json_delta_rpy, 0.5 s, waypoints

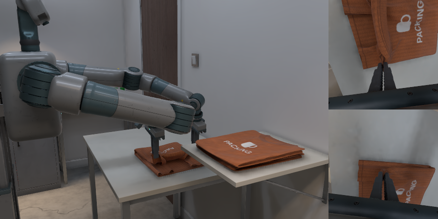R 554 72 881, 10 22 -97, -2 98 21, 7. L 774 72 882, 11 21 -97, -2 98 21, 5. Base. Camera 57 -1153 1411, 40 89 -23, 91 -41 -1

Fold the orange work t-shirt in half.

{"right": {"position": {"x": -0.9, "y": -27.5, "z": -35.9}, "rotation": {"roll": 2.9, "pitch": 0.2, "yaw": 0.2}}, "left": {"position": {"x": 2.3, "y": -25.0, "z": -37.9}, "rotation": {"roll": 2.5, "pitch": 0.0, "yaw": 0.4}, "grip": 0.00}, "base": {"forward": 0.0, "left": -0.2, "turn_left": 0.0}}
